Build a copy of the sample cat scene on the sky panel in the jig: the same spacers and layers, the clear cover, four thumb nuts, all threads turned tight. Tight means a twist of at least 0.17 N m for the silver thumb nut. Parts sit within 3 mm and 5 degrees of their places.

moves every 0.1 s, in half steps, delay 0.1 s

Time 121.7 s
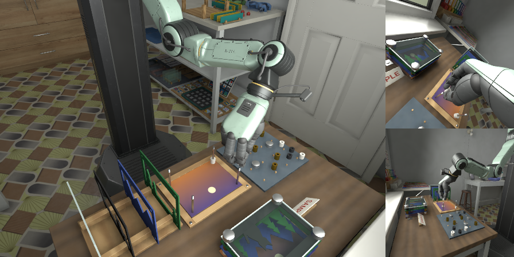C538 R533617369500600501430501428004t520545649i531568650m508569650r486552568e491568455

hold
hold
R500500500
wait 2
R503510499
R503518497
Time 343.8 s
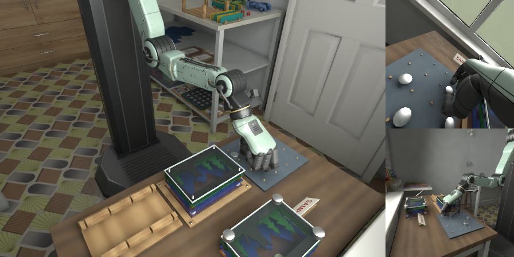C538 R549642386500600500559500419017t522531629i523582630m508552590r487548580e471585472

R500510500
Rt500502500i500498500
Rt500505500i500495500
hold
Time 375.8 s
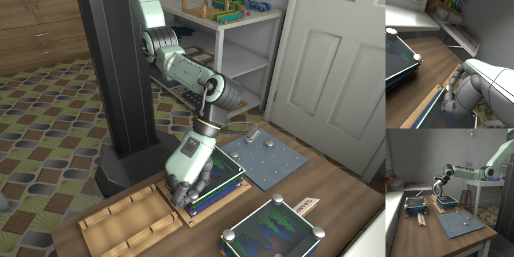C538 R500628345500600500433500426012t523535629i524578631m508553584r487551574e475570446

Rt488501500i510498500
Rt486503500i512495500
Rt490504499i508494499
Rt497506499i502494499
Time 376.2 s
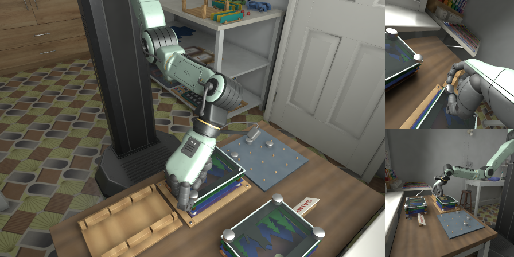C538 R500628345500600500433500426009t509536629i536576631m508553584r487551574e475570446

Rt503507499i497493499
Rt506508499i496493498
Rt505505499i496494498
Rt505503499
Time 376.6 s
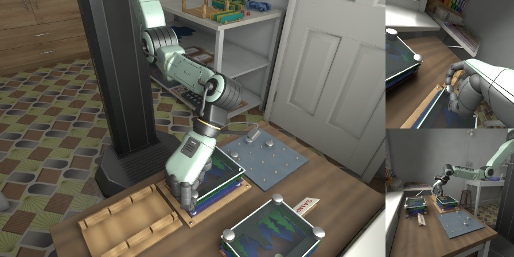C538 R500628345500600500432500426001t510542628i536571630m508553584r487551574e475570446

Rt506502499i496496498
Rt507502499i495497498
Rt508502498i494497497
Rt508502498i493497497
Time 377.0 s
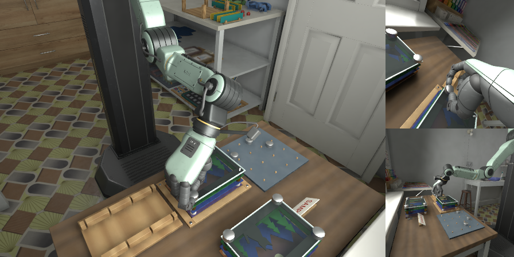C538 R500627345500600500432500426004t513540629i533573631m508553584r487551574e475570446

Rt509503498i494496497
Rt508504498i495495498
Ri497494498
Rt503499500i498500500
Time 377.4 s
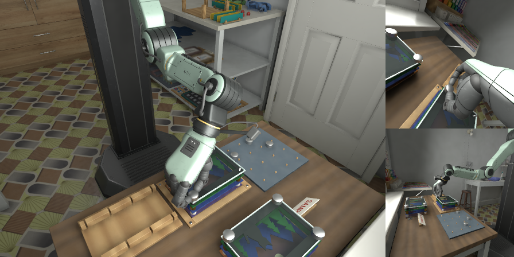C538 R500628346500600500432500426008t521537629i525575631m508553584r487551574e475570446

Rt501498500i499503500
Rt500497499i500504499
Rt497498499i504502499
Rt491500500i509499500
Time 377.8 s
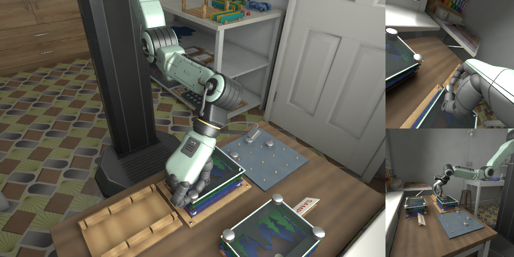C538 R500628345500600500433500426012t522534628i524579630m508553584r487551574e475570446

Rt487502500i513496500
Rt488504500i511495500
Rt494505500i505494500
Rt501507500i499493499
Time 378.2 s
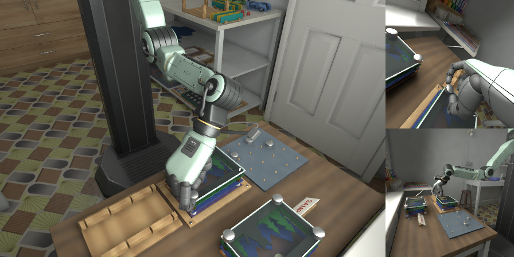C538 R500628345500600500433500426008t508537628i538575630m508553584r487551574e475570446

Rt505508499i495492498
Rt506506499
Ri496495498
Rt506503499i496496498
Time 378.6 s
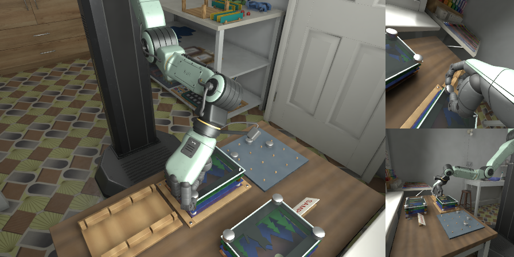C538 R500628345500600500433500426001t510542628i536571631m508553584r487551574e475570446

Rt507502498i495496497
Rt508502498i494497497
Rt508502498i493496497
Rt508503498i494496497
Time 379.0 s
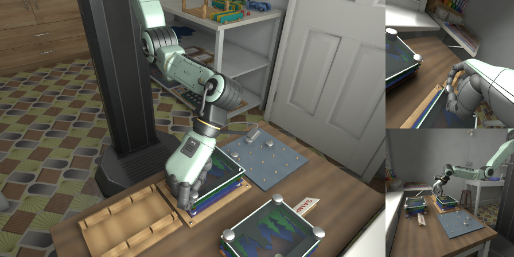C538 R500628345500600500433500426006t515539629i532574631m508553584r487551574e475570446

Rt508504498i495495498
Ri496495498
Rt503499499i497500499
Rt502498499i499502499
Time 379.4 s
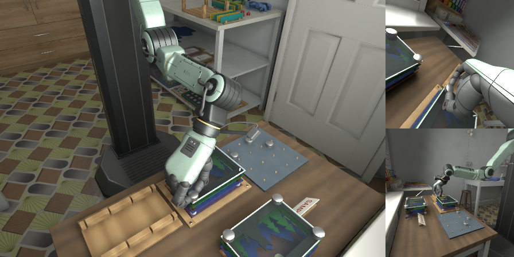C538 R500628345500600500432500426008t522537629i524575631m508553584r487551574e475570446

Rt501497499i500504499
Rt498498500i502503500
R500500500t493500500i507501500
Rt488502500i512497500
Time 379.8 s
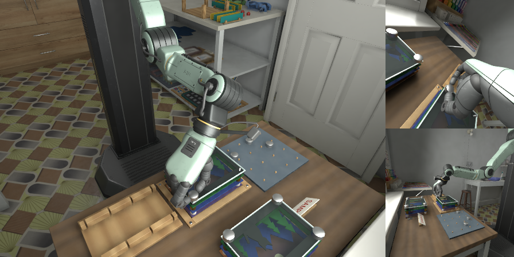C538 R500628345500600500433500426013t521534628i525579630m508553584r487551574e475570446

Rt487504500i512494500
Rt492504500i507494500
Rt498506500i501494499
Rt503507499i496493498
